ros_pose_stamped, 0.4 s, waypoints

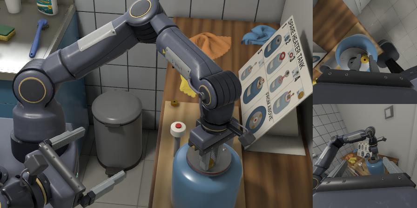R 299 -138 1173, 63 77 -14, 74 -64 -21, 110. L 525 33 990, 1 0 -100, -73 -68 0, 24. Base. Camera 448 -664 1773, -6 75 -66, 100 10 2
right_pose: {position: {x: 0.2992, y: -0.1378, z: 1.1734}, orientation: {x: -0.713, y: -0.248, z: -0.559, w: 0.343}}
right_gripper: {position: 0.1100}
left_pose: {position: {x: 0.5246, y: 0.0332, z: 0.9902}, orientation: {x: -0.917, y: 0.398, z: -0.004, w: 0.001}}
left_gripper: {position: 0.0236}
base: {forward: 0.0000, left: 0.0000, turn_left: 0.000}

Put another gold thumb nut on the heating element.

right_pose: {position: {x: 0.2994, y: -0.1381, z: 1.1733}, orientation: {x: -0.713, y: -0.248, z: -0.560, w: 0.343}}
left_pose: {position: {x: 0.5249, y: 0.0328, z: 0.9840}, orientation: {x: -0.917, y: 0.398, z: 0.001, w: 0.000}}
left_gripper: {position: 0.0000}
base: {forward: -0.0005, left: -0.0001, turn_left: 0.000}
